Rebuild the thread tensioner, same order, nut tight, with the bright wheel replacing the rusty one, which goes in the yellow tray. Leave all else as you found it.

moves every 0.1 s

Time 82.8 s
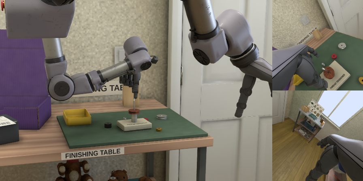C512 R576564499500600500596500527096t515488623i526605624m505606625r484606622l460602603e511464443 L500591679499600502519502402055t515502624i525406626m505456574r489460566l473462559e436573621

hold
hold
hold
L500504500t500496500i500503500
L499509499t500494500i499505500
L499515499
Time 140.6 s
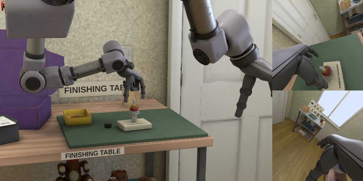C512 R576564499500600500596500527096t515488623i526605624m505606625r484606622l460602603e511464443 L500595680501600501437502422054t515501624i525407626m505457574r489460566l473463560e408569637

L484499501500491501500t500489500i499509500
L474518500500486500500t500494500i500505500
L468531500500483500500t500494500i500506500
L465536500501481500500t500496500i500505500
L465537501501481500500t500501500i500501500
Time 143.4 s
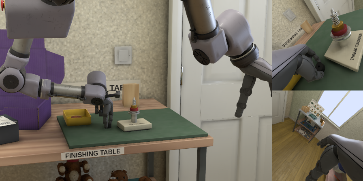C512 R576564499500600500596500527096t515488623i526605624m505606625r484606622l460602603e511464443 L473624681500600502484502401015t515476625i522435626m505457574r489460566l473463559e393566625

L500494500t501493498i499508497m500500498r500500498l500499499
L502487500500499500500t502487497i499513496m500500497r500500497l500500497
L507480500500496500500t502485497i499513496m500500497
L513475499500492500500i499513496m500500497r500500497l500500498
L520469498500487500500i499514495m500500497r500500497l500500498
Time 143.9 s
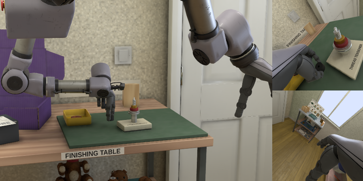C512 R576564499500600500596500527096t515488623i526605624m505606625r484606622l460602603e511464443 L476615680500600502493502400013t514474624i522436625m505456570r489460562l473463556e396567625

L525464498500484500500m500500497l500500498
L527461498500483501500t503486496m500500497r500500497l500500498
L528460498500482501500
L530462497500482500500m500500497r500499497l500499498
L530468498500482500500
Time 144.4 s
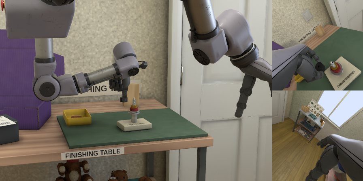C512 R576564499500600500596500527096t515488623i526605624m505606625r484606622l460602603e511464443 L491595679500600502525502403013t514475624i522436625m505456566r488459558l473462553e423573622

L526479498500483501500m500500497r500499498l500499498
L521490498500486501500
L514497498500490500500
L510499500500494500500m500499499r500499499l500499499
L505500500500497500500
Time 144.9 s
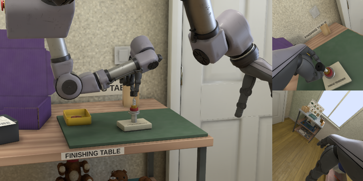C512 R576564499500600500596500527096t515488623i526605624m505606625r484606622l460602603e511464443 L499590678499600502543502410013t514475624i522436625m505456564r488458556l473461552e442572621

hold
hold
hold
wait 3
L499503501
L499506502
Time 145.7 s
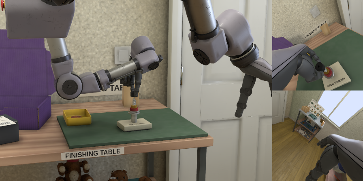C512 R576564499500600500596500527096t515488623i526605624m505606625r484606622l460602603e511464443 L500591678499600502544502410014t514475624i522436625m505455563r488458556l472460551e443572621

L499507502
L500506501
L500504500
hold
hold
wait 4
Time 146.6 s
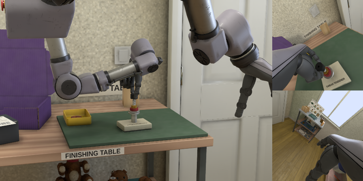C512 R576564499500600500596500527096t515488623i526605624m505606625r484606622l460602603e511464443 L500593679499600502544502410014t514475624i522437625m505455563r488458556l472460551e442572622

L500501500500512501500t504486497i499512496r500499500l500499500
L500501501500525501500
L500501501500538500500i499511497
L501501501500547499500t502487498
L501501501500551499500
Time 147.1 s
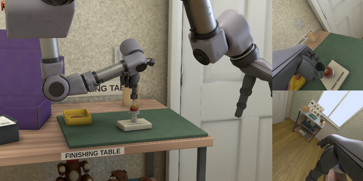C512 R576564499500600500596500527096t515488623i526605624m505606625r484606622l460602603e511464443 L500593679500600502496502400014t515475624i522437625m505455563r488457556l472460551e429573622

L501501501500553500500
L502501500501553500500
L502501500500553499500
L501501499499553499500
L501501499499553499500
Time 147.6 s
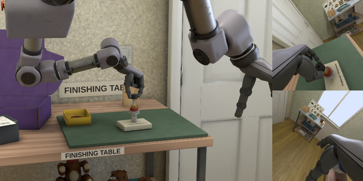C512 R576564499500600500596500527096t515488623i526605624m505606625r484606622l460602603e511464443 L501593679501600502415502447014t515476625i522437625m505455563r488457556l472460551e400562650

L501501498499553499500
L501501498499552500500
L500502498499551500500
L500502499499550500500
L500502499499550500500
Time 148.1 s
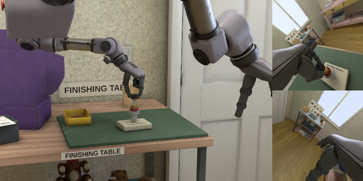C512 R576564499500600500596500527096t515488623i526605624m505606625r484606622l460602603e511464443 L501593679502600501407501536014t515475625i522436625m505455563r488457556l472460551e398534681

L500501498499553500500
L499501497498552500500
L499501497498550500500
L500501498499534500500
L500501498499514500500
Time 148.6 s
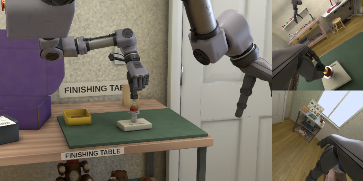C512 R576564499500600500596500527096t515488623i526605624m505606625r484606622l460602603e511464443 L501593678502600498465503594014t515475625i522437625m505455563r488457556l472460551e419545678

hold
hold
Lt502490498i499508498
L500501499500498501500t501496499i500503499
L500501500500495501500t500501500i500499500
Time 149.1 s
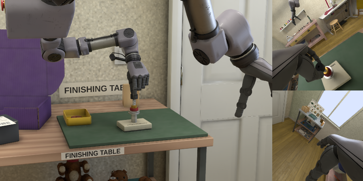C512 R576564499500600500596500527096t515488623i526605624m505606625r484606622l460602603e511464443 L501593678502600498468503595014t515476625i522437626m505455563r488457556l472460551e420546677

L500501500500490500500
L500501501500481500500i500499500
L499501502500471500500t500501500i500499500
L499501503500460500500t500502500i500497500
L499500503500454499500t501505500i501493500m500501503r500501502l500501502
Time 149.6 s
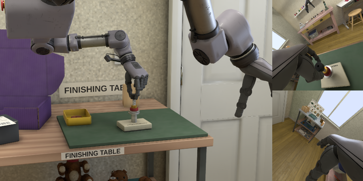C512 R576564499500600500596500527096t515488623i526605624m505606625r484606622l460602603e511464443 L501594679501600498437502578018t514477625i522434626m505455563r488457556l472460551e407538682

L499500502500452499500t501502500i501494500m500500506r500501505l501502505
L499499500500452499500t501500500m500502507r500501505l501502506
L500499498500451499500i500499500m500500506r500501505l500501505
L500499499501451498500i500501500m500500505r500501505l500501503
L499500500501450499500r500502504l500501502
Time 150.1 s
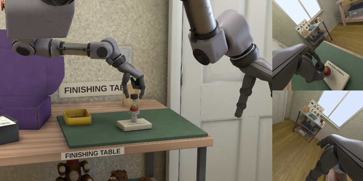C512 R576564499500600500596500527096t515488623i526605624m505606625r484606622l460602603e511464443 L500594679502600500400502492022t515479625i523427626m505457572r489459563l473462558e394543672

L499500500501450500500m500500502r500501503
L499500499501449500500m500500501l500500501
L499499498501450500500
L499499499501449501500
L500500498501448501500
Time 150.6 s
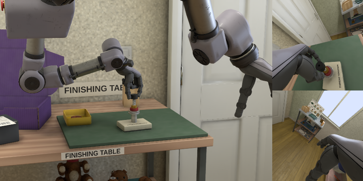C512 R576564499500600500596500527096t515488623i526605624m505606625r484606622l460602603e511464443 L499593679502600501439503421022t515479625i523428626m505456574r489460566l473463559e411570633

L500500498501450501500
L500500498500449501500
L501500498500450501500
L501499498500451501500
L501499498500468502500
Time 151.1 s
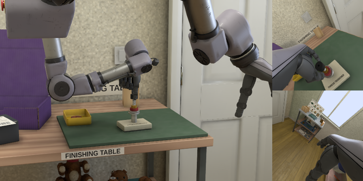C512 R576564499500600500596500527096t515488623i526605624m505606625r484606622l460602603e511464443 L499594678500600502533502406022t515479625i523428626m505456574r489460566l473463559e438573620

hold
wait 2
L500500500500500500500
hold
hold
L500500500500501500500t500496500i500504500
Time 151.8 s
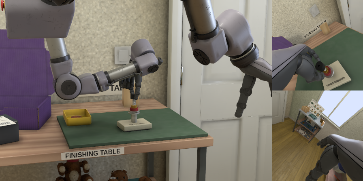C512 R576564499500600500596500527096t515488623i526605624m505606625r484606622l460602603e511464443 L499593678499600502544502410022t515479625i523428626m505456574r489460566l473463559e442572621

L500500500500502500500t500494500i500506500
L500500500500504500500t500494500
L500499500500508500500t500494500i500506500
L500499501500516500500t500498499i500503499
L500500501500525500500t500494498i499507498m500500499r500500499l500500499
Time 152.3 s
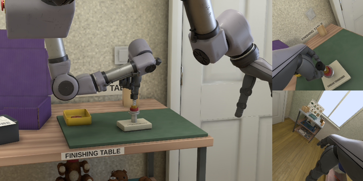C512 R576564499500600500596500527096t515488623i526605624m505606625r484606622l460602603e511464443 L499593678499600502531502405014t515474625i522433626m505456574r489460566l473463559e438573620

L500500501500538500500t501490497i499511496m500500497r500500497l500500497
L500500502500549499500t501488497i499512496
L500500502500553499500m500500497r500500497
L500499502500555499500i499511497m500500497r500500497l500500498
L501499502500555499500m500500497l500500498
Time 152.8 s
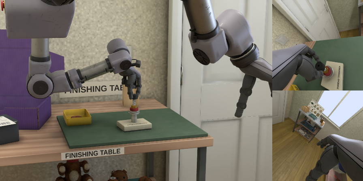C512 R576564499500600500596500527096t515488623i526605624m505606625r484606622l460602603e511464443 L500594679501600502448502414013t514473624i522435625m505456570r489460562l473463556e413571631

L501499501500555499500m500500497r500500497l500500498
L501499501500555500500m500500497l500500498
L501500501499554500500m500500497r500499497l500499498
L501500500498553500500
L501500500498550500500m500500497r500499498l500499498
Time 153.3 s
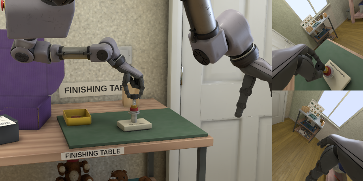C512 R576564499500600501596500527096t515488623i526605624m505606625r484606622l460602603e511464443 L500594679502600501400502497013t514473624i522434625m505456565r488459558l473462553e394542672

L501500501499549500500
L501500501499547500500
L502500501499549500500t503489498m500499499r500499499l500499499
L501500499499552500500
L501499498499555501500
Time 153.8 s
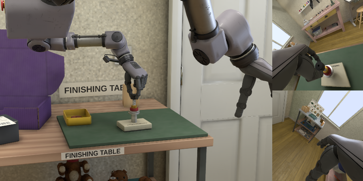C512 R576564499500600500596500527096t515488623i526605624m505606625r484606622l460602603e511464443 L501594679503600499437502577013t515473624i522434626m505456563r488458556l472461551e409539681

L501500498499555501500
L501499498499544501500
L500499499499523502500
L500500500500506502500
hold
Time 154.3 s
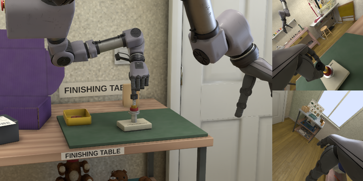C512 R576564499500600500596500527096t515488623i526605624m505606625r484606622l460602603e511464443 L501594678501600497491503600013t515474625i522435625m505455562r488457556l472460551e428550674

hold
L500500500500499500500t501494499i499505499
L500500500500497500500t500499500i500501500
L500500500500494500500t500501500i500499500
L500500500500490500500
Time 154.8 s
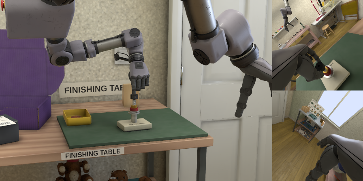C512 R576564499500600500596500527096t515488623i526605624m505606625r484606622l460602603e511464443 L501594678501600498485503599016t514475625i522433626m505455562r488457556l472460551e427549674

L500500501500482500500t500501500i500499500
L499500501500471500500i500499500
L498500502500459500500t501505500i501495500m500500501
L498500502500450500500t501504500i501494500m500501505r500502505l500501504
L499500502500449500500i500496500m500502507r500501505
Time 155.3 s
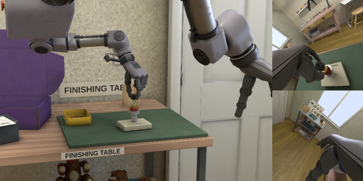C512 R576564499500600500596500527096t515488623i526605624m505606625r484606622l460602603e511464443 L501594679501600499427501568022t515479625i523428626m505456565r488459558l473461553e408538681

L499500500500449499500t500500499i500499500m500502507r500501505l500501505
L499500499500450498500i500501500m500500506r500501505l500501505
L499500498500452498500t500499500m500499505r500501505
L500500498500451499500
L499500499501448499500l500500501
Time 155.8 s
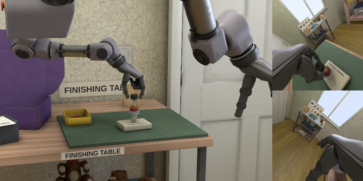C512 R576564499500600500596500527096t515488623i526605624m505606625r484606622l460602603e511464443 L500594679502600500401502485021t515479625i523428626m505456574r489460565l473462559e394542672

L499499500501445499500
L498500500501444500500
L499500500501446501500
L499500498501445501500
L499500497501446501500
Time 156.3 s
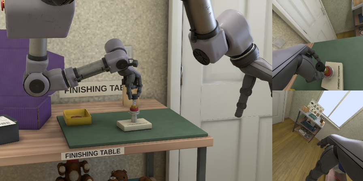C512 R576564499500600500596500527096t515488623i526605624m505606625r484606622l460602603e511464443 L500594679502600502451502413021t515479625i523428626m505456574r489460566l473462559e413571631

L500500497500445501500
L501500498500445502500
L501500498500446502500
L500499498501460501500
L500499499501481501500
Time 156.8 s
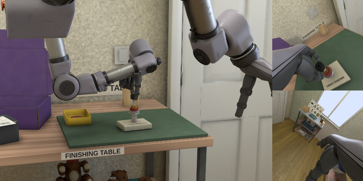C512 R576564499500600500596500527096t515488623i526605624m505606625r484606622l460602603e511464443 L500593678500600502539502408021t515479625i523428626m505456574r489460566l473462559e440573620

hold
hold
hold
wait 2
L500500500500501500500t500497500i500503500
L500500500500502500500t500494500i500506500
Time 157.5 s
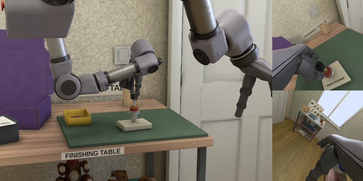C512 R576564499500600500596500527096t515488623i526605624m505606625r484606622l460602603e511464443 L500594678499600502543503410019t515477625i523430626m505456574r489460566l473462559e441572621

L499500500500504500500
L499500500500508500500t500495500i500506500
L500500500500516500500t500497499i500504499
L500500501500525500500t500493498i499508498m500500498r500500499l500500499
L499500501500538500500t501489497i499512496m500500497r500500497l500500497
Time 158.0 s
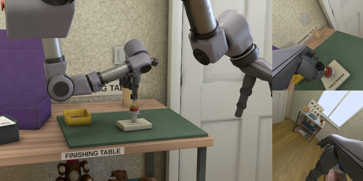C512 R576564499500600500596500527096t515488623i526605624m505606625r484606622l460602603e511464443 L500594678499600502514502401014t515474624i522433626m505456573r489460565l473462559e435573620

L499500501500548500500t501488497m500500497
L499500502500552500500t501488497i499512496m500500497r500500497
L500500502500554500500m500500497r500500497l500500498
L501500501500554499500t501488497m500500497l500500498
L501499501500554499500m500500497r500500497l500500498
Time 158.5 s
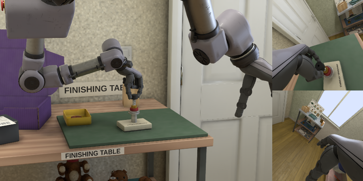C512 R576564499500600500596500527096t515488623i526605624m505606625r484606622l460602603e511464443 L500594679501600503426503433013t515473624i522434625m505456568r489460560l473462555e407568637

L501499501499554500500m500500497l500499498
L501500500499553500500m500500497r500499497l500499498
L501500500499552499500
L501500500498551500500i499512497m500500497r500499498l500499498
L501500501498550500500
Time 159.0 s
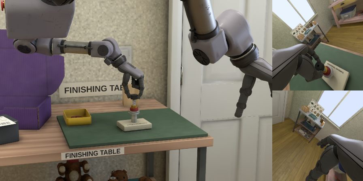C512 R576564499500600500596500527096t515488623i526605624m505606625r484606622l460602603e511464443 L500594679502600501403501522013t514473624i522434625m505456564r488459557l472461552e395538677

L501500501499547500500
L501500500499548500500m500499499r500499499l500499499
L501500499499552500500
L501499498499554500500
L501499498499554501500
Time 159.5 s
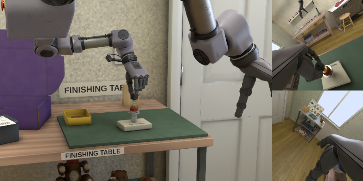C512 R576564499500600500596500527096t515488623i526605624m505606625r484606622l460602603e511464443 L501594679502600499458502591014t514473624i522434626m505455562r488458556l472460551e413542680

L501499498499542501500
L501499498499521501500
hold
hold
Lt503487497i499510497
L500500500500499501500t501494499i499505499
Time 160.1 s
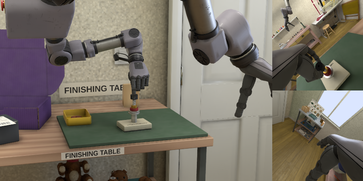C512 R576564499500600500596500527096t515488623i526605624m505606625r484606622l460602603e511464443 L501594678501600497485503599014t514474624i522435625m505455562r488458556l472460551e426549675

L500500500500497501500t499500500i500499500
L500500500500494501500t500501500
L500500500500490500500
L500500500500481500500t500501500i500499500
L499500501500471500500t500501500i500498500
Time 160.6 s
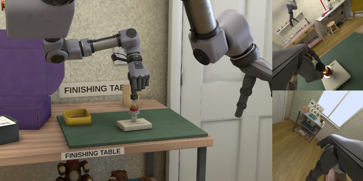C512 R576564499500600500596500527096t515488623i526605624m505606625r484606622l460602603e511464443 L501594678501600498469502595017t514477625i522433626m505455562r488458556l472460551e421547677

L498500502500459500500t500504500i500496500
L499500502500452500500t500503500i500496500m500501502r500501502l500501502
L499500502500449500500t501501500m500501506r500501505l500501504
L499500500500451499500m500500507r500502507l500501504
L499500499500451498500m500500506r500502506l500501505
